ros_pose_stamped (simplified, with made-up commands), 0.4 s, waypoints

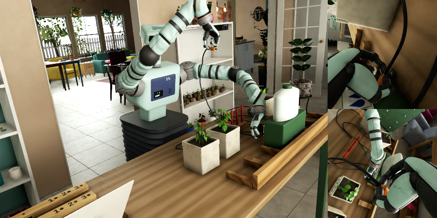R 511 -53 467, 4 -27 -96, 26 93 -25, 0, tips 15 30 91, 16 45 92, 6 38 54. L 663 109 39, 44 8 -89, -6 100 6, 0, tips 18 -31 90, 19 -45 92, 6 -38 53. Base. Camera 1235 -942 564, -74 61 -29, 66 75 -9
right_pose: {position: {x: 0.5113, y: -0.0529, z: 0.4670}, orientation: {x: 0.127, y: 0.982, z: -0.133, w: 0.040}}
right_gripper: {position: 0.0000}
right_thumb: {thumb_x: 0.0146, thumb_y: 0.0298, thumb_z: 0.0907}
right_index: {index_x: 0.0160, index_y: 0.0454, index_z: 0.0919}
right_middle: {middle_x: 0.0057, middle_y: 0.0379, middle_z: 0.0536}
left_pose: {position: {x: 0.6633, y: 0.1090, z: 0.0394}, orientation: {x: -0.022, y: 0.973, z: 0.038, w: 0.226}}
left_gripper: {position: 0.0000}
left_thumb: {thumb_x: 0.0176, thumb_y: -0.0310, thumb_z: 0.0897}
left_index: {index_x: 0.0194, index_y: -0.0452, index_z: 0.0918}
left_middle: {middle_x: 0.0057, middle_y: -0.0378, middle_z: 0.0528}
base: {forward: 0.0000, left: 0.0000, turn_left: 0.000}

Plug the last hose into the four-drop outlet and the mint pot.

right_pose: {position: {x: 0.5138, y: -0.0524, z: 0.4662}, orientation: {x: 0.128, y: 0.982, z: -0.134, w: 0.039}}
right_gripper: {position: 0.0005}
right_thumb: {thumb_x: 0.0155, thumb_y: 0.0350, thumb_z: 0.0884}
right_index: {index_x: 0.0167, index_y: 0.0407, index_z: 0.0895}
right_middle: {middle_x: 0.0057, middle_y: 0.0377, middle_z: 0.0530}
left_pose: {position: {x: 0.6691, y: 0.1109, z: 0.0396}, orientation: {x: -0.024, y: 0.973, z: 0.038, w: 0.226}}
left_thumb: {thumb_x: 0.0156, thumb_y: -0.0395, thumb_z: 0.0861}
left_index: {index_x: 0.0174, index_y: -0.0365, index_z: 0.0869}
left_middle: {middle_x: 0.0057, middle_y: -0.0378, middle_z: 0.0527}
base: {forward: -0.0001, left: 0.0001, turn_left: 0.000}
